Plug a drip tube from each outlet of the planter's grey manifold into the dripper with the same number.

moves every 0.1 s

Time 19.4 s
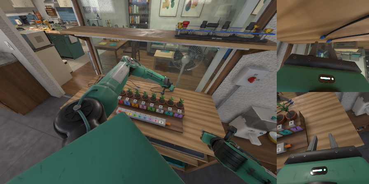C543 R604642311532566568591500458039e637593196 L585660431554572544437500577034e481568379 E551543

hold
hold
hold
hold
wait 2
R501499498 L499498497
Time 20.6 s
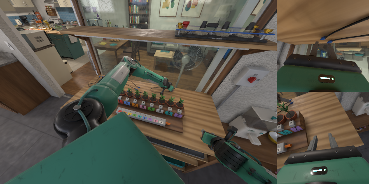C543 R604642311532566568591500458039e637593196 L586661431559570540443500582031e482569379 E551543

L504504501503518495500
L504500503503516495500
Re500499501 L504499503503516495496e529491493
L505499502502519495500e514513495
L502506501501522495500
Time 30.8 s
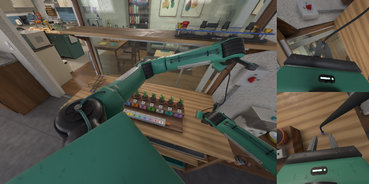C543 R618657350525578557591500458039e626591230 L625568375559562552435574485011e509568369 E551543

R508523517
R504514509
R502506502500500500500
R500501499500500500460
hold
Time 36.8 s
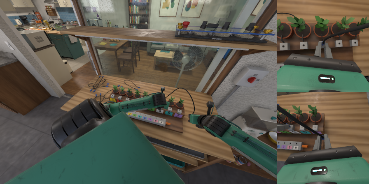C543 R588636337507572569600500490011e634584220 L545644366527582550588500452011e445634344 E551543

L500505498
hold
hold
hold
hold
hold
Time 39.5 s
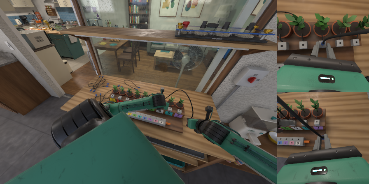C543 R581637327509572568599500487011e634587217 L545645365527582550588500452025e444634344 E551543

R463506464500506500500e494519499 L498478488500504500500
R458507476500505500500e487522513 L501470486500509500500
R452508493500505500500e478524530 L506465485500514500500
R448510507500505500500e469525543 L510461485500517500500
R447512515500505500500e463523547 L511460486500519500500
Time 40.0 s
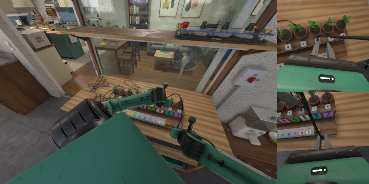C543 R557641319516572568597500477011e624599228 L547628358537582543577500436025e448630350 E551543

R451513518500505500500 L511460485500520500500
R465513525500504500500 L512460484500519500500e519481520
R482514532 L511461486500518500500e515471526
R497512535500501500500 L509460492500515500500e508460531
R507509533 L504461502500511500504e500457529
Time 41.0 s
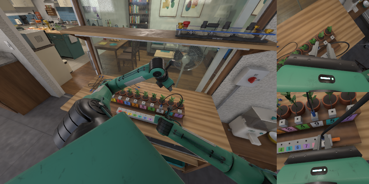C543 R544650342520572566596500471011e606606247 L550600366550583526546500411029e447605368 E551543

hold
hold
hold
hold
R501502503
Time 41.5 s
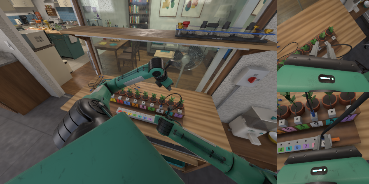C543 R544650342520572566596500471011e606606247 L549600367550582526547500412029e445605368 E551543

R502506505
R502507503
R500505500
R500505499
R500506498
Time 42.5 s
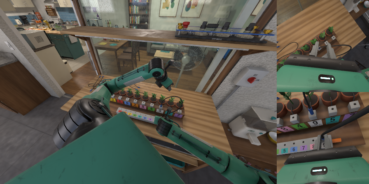C543 R545656344520572567596500471011e604608247 L549601367550582527547500412029e445605368 E551543

hold
R500510498
R500517498
R500521498499500501500
R500523498
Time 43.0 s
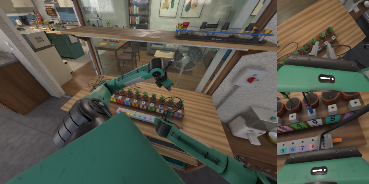C543 R545658345521570568596500471011e604610247 L549601367550582527547500412029e445605369 E551543

R500521498
R500520498
R501514498e500500501
R501507498e501496503
R500501498
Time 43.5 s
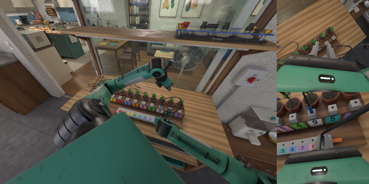C543 R545658344521570568596500471011e605609247 L550601367550583526547500412029e445605368 E551543

R500497498
hold
R500496498
hold
hold
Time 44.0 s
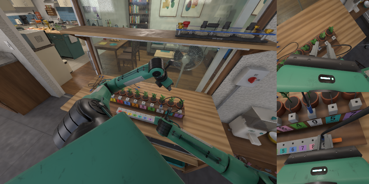C543 R545658344520572566596500471011e604609246 L549601367550582526547500412029e445605367 E551543

hold
hold
R500498498501500500514 L492499506502501503500
R500499498 L483500516504501506500
R500500497500500499500 L479505529506501509500
R499499496 L478512540508502512500
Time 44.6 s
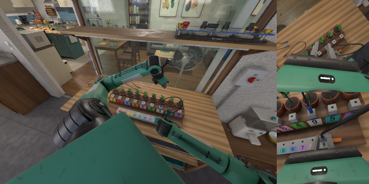C543 R545657344520572566596500471025e605609246 L542602377541585532545511411029e440600369 E551543

R497489489 L481518545509501513500
R495478478 L484522547510500513500
R495467466e514490493 L482522546511500513500
R499461459e518486491 L477521544510500513500
R511466457500502500500e525487482 L471520543506499514500
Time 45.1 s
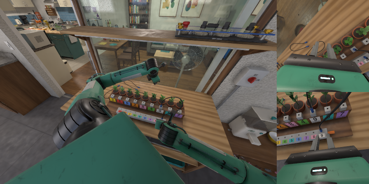C543 R544642328520572567596500471025e611605243 L531615403519587546538537415029e432594369 E551543

R525476458499503500500e528490473 L467520541501498515500
R538486461499504501500e531491463 L467519540496498516500
R547492462499505501500e532491455 L466520537491498517500
R550496462499506500500e531490450 L464523531487498518500
R549496462499506500503e528489447 L461527525486499519500
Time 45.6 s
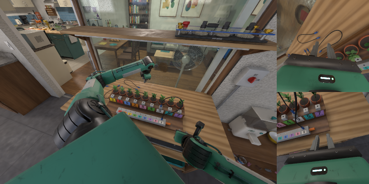C543 R567636307525573563593500462025e627599221 L511628424488594532528534410029e432591370 E551543

R548496463500506500500e525487444 L459531518485500519500
R549496463500506500500e522485441 L458534513483500519500
R549496463499505500500e517483440 L459534511483500518500
R549496463499505500500e513482438 L460535511484501518500
R549496463500506500500e508481438 L464537509485501516500
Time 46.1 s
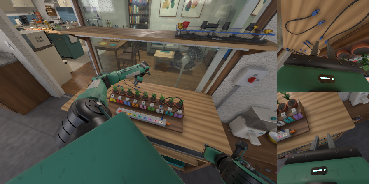C543 R595634287531574560588501453028e638591188 L488648432456590502519511403029e439594371 E551543

R549496462500506500500e503480438 L471538507487501513500
R550495462499506500500e499478439 L482533504490501509500
R549495463499506500500e495479441 L493525500494501504500
R549496463500505500500e490479444 L498514499498501502500
R549496462500505500503e486480447
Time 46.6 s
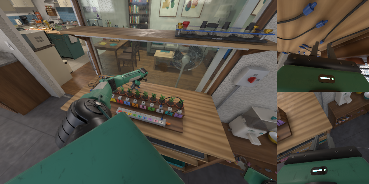C543 R622632267537575555583500444028e637579154 L481662434446583490517499401029e448599371 E551543

R548496463500506500500e485480451
R547496464500506500500e484481458
R540497470500505499500
R531497477500504499500 L500499499
R516498487
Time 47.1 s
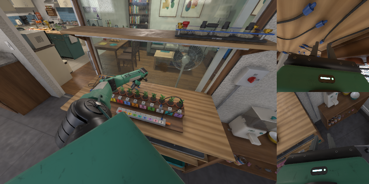C543 R644630252542574552577500437031e628570133 L481661434446583490517500401029e448599372 E551543

R505499496
hold
hold
hold
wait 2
R498500499
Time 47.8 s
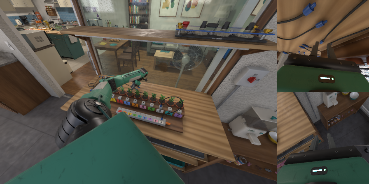C543 R644630252542574552577500437031e628570132 L481661434446584491517500401029e448599372 E551543

hold
hold
hold
L487505497499500505500
L476512495499500509500
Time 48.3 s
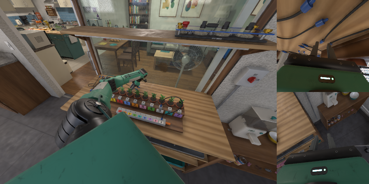C543 R644631252542574552577500437031e628570132 L477663434442581490517500401029e448599372 E551543

L480514495499500507500
L489511497499500504500
L496509498
L498506499500500501500
L499503499
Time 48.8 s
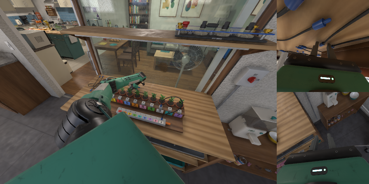C543 R644631252542574552577500437031e628570132 L473669433437577489517500402029e449602371 E551543

L500500499
hold
L500499499500500500471
hold
hold
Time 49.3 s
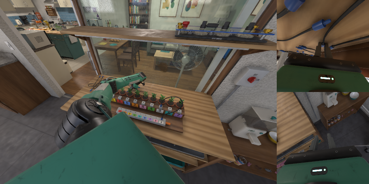C543 R644631252542574552577500437031e628570132 L473669433437577489517500401012e449602371 E551543

hold
hold
hold
R493502512501499500500 L501484499501501499500
R487504527501497500500 L505468499501501498500
R481505541501496499500 L513456499503503497500
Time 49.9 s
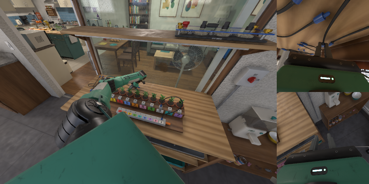C543 R641632258541574553579501438031e631572137 L474662433438578490516501401012e447599371 E551543

R477506550502495499503e520518552 L522450499506505497500
R475508554503495499500e518518557 L528446500511507498500
R474508554502495498500e514519558 L532447499513508499500e500477508
R473508554502494498500e509520559 L533447498515509500500e503469511
R474507553503494499503e505519557 L532447499515509500500e506467510
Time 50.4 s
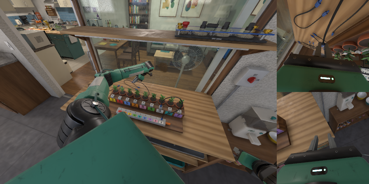C543 R628637287538571560585500447034e639583168 L490634433441579516502521402012e443587375 E551543

R474507553503495499500e501518557 L532447499516510501500e509467510
R474507554502495499500e497516558 L533449499517511502500e512467510
R474507553502495499500e494515555 L537457496517511503500e520472508
R475507551503495498500e491514551 L544465493516511503500e528479507
R480506542503496498500e490511542 L551476490514511501500e534489505
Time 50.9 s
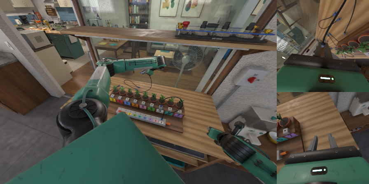C543 R613641318533567566589500455037e637592198 L511609432445566551482550415012e451571379 E551543

R485504530502497499503e491507531 L557485487512512499500
R492502515501498500500 L559489486510513498500
L559489485509513497500
L559490485509512497500
L558490486508512496500
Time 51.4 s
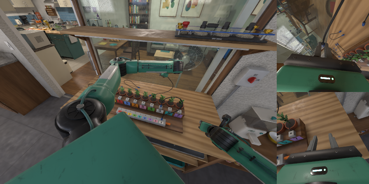C543 R609643326532566568591500458040e634594206 L543603425461555574466566433012e471571380 E551543

L558490487507513496500
L558490487507513495500e539498494
L559490486507513495500e538495493
L559489485507513495500
L559489485505513495500
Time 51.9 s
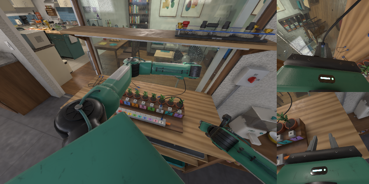C543 R609642326532566568591500458040e634594206 L576598419485546587458577452012e491569377 E551543

L559490486504512495500
L559490486504512495500
L558490486504512495500
L556490485506512496500
L550489481509512496500e533498483
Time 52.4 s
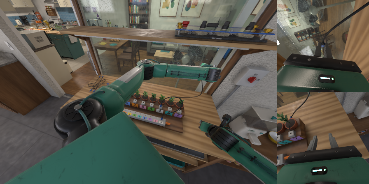C543 R609642326532566568591500458040e634594206 L609593411509539592455584469012e511569369 E551543

L532485471511511496500e516495491
L513481461511511496500
L496480453509510497500
L486478447507509497500
L482477444505508498500
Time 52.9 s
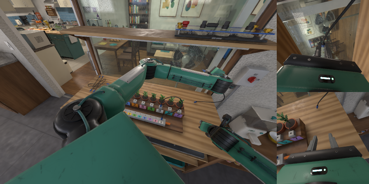C543 R609642326532566568591500458040e634594206 L616583389530521593457590494012e511566369 E551543

L482478444503508498500e497491502
L484478444502507498500e501489500
L484478446503507498500
L486479452505506498500
L490480462507506497500
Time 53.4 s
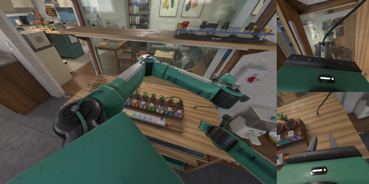C543 R609643326531566568591500458040e634594207 L607572360544513589461592506012e511561369 E551543

L500487488508505497500
L509493516505505497500
L513497529490507501500
L513500531474508506500e478497512
L511501526465509508500e478496511
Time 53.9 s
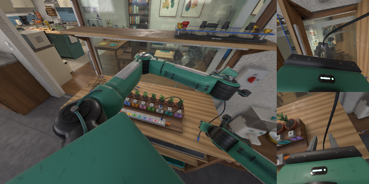C543 R609643326531566568591500458040e634594206 L612569366554522581461592500012e505559372 E551543

L509500521462510507500e481498509
L508499516468509505500
L506498512477507504500
L503499505488504502500
L500499500496501500500
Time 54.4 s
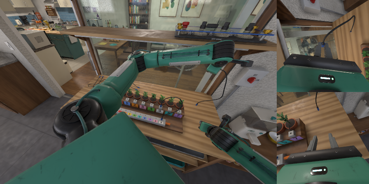C543 R609643326532566568591500458040e634594206 L616570374559562551450578463012e498559375 E551543

hold
hold
hold
hold
R500499500 L499499500
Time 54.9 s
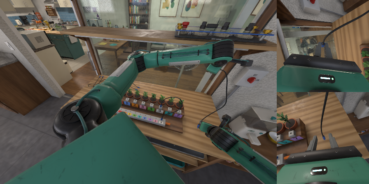C543 R609643326532566568591500458040e634594206 L616570374560562551451578462012e498559375 E551543

L499500500
hold
L499499499
hold
R500499499
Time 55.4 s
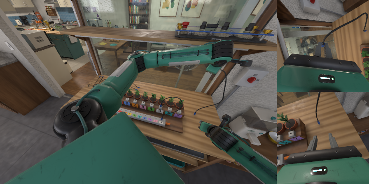C543 R609643326532566568591500458040e634594207 L616570375560562551451578462012e498560375 E551543

hold
hold
hold
hold
hold
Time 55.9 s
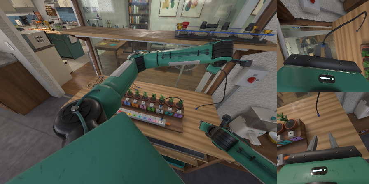C543 R609643326532566568591500458040e634594207 L616570375560562551451578462011e498560375 E551543

hold
hold
hold
hold
hold
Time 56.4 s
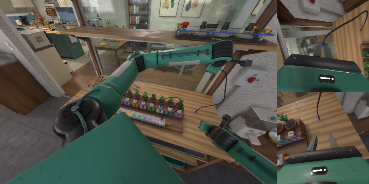C543 R609643326532566568591500458040e634594207 L616570375560562551451578462011e498560375 E551543

hold
hold
hold
hold
hold
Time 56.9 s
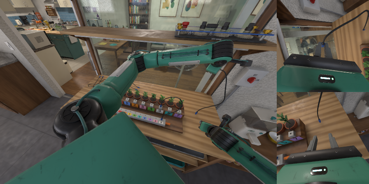C543 R609643326532566568591500458040e634594207 L616570375560562551451578462011e498560375 E551543

hold
hold
hold
hold
hold
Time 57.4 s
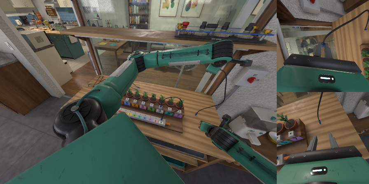C543 R609643326532566568591500458040e634594207 L616570375560562551451578462011e498560375 E551543

hold
hold
hold
hold
hold
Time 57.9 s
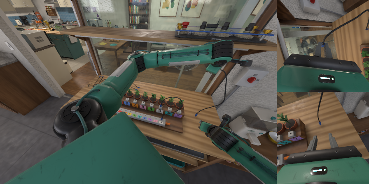C543 R609643326532566568591500458040e634594207 L616570375560562551451578462011e498560375 E551543

hold
hold
hold
hold
hold
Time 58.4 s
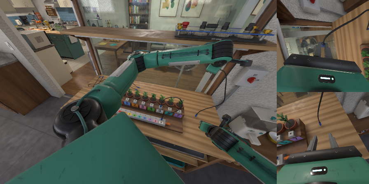C543 R609643326532566568591500458040e634594207 L616570375560562551451578462011e498560375 E551543

hold
hold
hold
hold
hold
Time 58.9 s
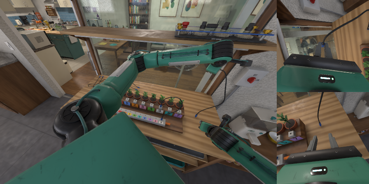C543 R609643326532566568591500458040e634594207 L616570375560562551451578462011e498560375 E551543

hold
hold
hold
hold
R503505510498500501500
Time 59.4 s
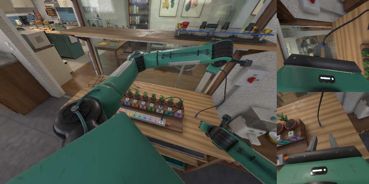C543 R609643326532566568591500458040e634594207 L616570375560562551451578462011e498560375 E551543

R507513523495499502500
R510519534493499503500
R511523539492499503500
R512525541492499503500e483498544
R512525539493499503500e480499543
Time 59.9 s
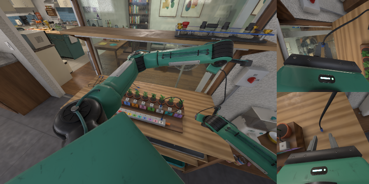C543 R615654345527576559591500459040e628593225 L616570374559562551451578462011e498559375 E551543

R511525533496500502500e478505537
R509526525498500501500e479509528
R507520515
R504511507
R502504502
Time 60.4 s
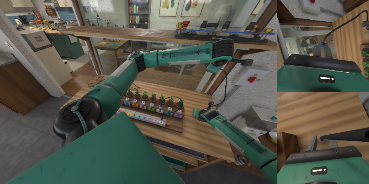C543 R620666358525579556591500460040e619596237 L616569374560562551451578462011e498559374 E551543

hold
hold
R499499498500500500460
hold
hold
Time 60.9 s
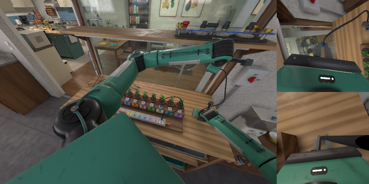C543 R620666358525579556591500460011e619596238 L616569374560562551451578462011e498559375 E551543

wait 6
R500498498
hold
hold
hold
R500489496 L494506492505493494500
R500477493501498500500 L489513485509486488500
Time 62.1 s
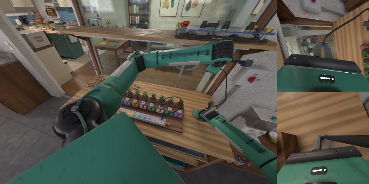C543 R620664357525579556591500460010e620595237 L615570373559559555455581462011e498560374 E551543

R500468483502495500500 L488515482511485484500
R502464472502492500500e525480470 L489514482512486483500
R503465462503490500500e528480459 L489514483512486483500
R503467457504488499500e527482452 L488515482510487482500
R503470455504487499500e524482449 L483522477503487477500
